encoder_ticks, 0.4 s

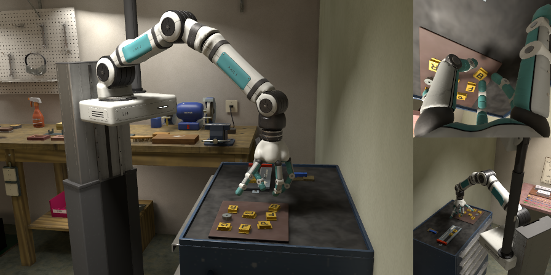R joints -3 60 69 1 51 2, 721 39 61, -1 1 -100, 100 1 -1, 40, tips 0 -28 147, 109 -35 133, 17 23 146, -16 23 147, -113 -36 129. Torso joints 888. Camera 1315 -916 475, -64 73 -22, 75 66 -3
2012,2728,2838,2055,2633,2071,40,0,-28,147,109,-35,133,17,23,146,-16,23,147,-113,-36,129,888

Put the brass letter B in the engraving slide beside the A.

2035,2804,2731,2048,2655,1921,40,0,-28,147,113,-36,129,16,23,146,-16,23,147,-113,-36,130,888
